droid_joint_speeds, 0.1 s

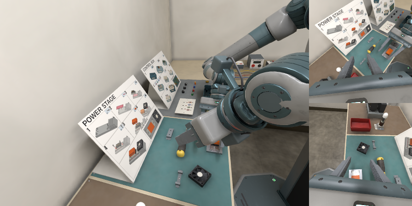R joints 45 30 -71 124 -138 70 22, 501 34 88, 29 53 -80, 88 -48 0, 76. L joints 106 56 -115 117 -85 35 -4, 614 176 262, 32 -56 -76, -87 -50 0, 51. Torso joints 836. Camera 679 486 556, 5 -86 -51, -99 1 -10

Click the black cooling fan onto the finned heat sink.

[0.02, -0.64, 0.02, -0.49, -0.49, 0.43, 0.56, 0.37, 0.00, 0.00, 0.00, 0.00, 0.00, 0.00, 0.00, 0.61, 0.000]
